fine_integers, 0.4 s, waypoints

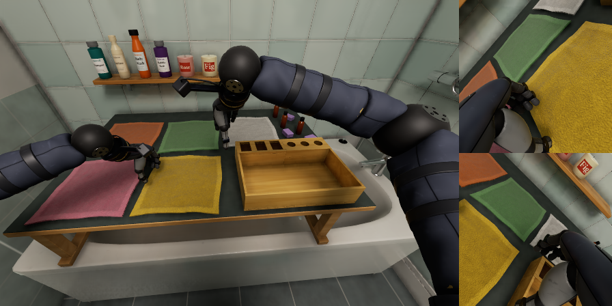R 555 -5 193, 0 0 -100, 98 17 0, 83, tips 15 0 125, 21 96 126, 4 98 126, -12 95 122, -28 99 105. L 559 238 53, 0 0 -100, -97 23 0, 52, tips 15 -14 125, 21 -80 125, 4 -80 125, -12 -81 122, -27 -83 109. Base. Head -3 39. Camera 136 -4 465, 78 -4 -63, -5 -100 0
55548,-494,19336,-20191,-24060,17,8262,1535,-36,12476,2096,9637,12569,405,9816,12565,-1235,9526,12161,-2807,9897,10504,55875,23769,5300,19504,-24626,-73,5161,1509,-1356,12452,2077,-8018,12509,429,-8015,12529,-1218,-8139,12152,-2742,-8274,10922,0,0,0,-508,6790

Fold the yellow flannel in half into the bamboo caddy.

55700,2503,14336,-20282,-23971,-16,7118,1536,389,12449,2094,8988,12546,407,9151,12548,-1233,8737,12160,-2709,9215,10799,55859,23695,5337,19501,-24626,-71,5187,1523,-1322,12454,2074,-8038,12510,425,-8048,12524,-1223,-8218,12150,-2742,-8274,10921,-15,0,2,-493,6790
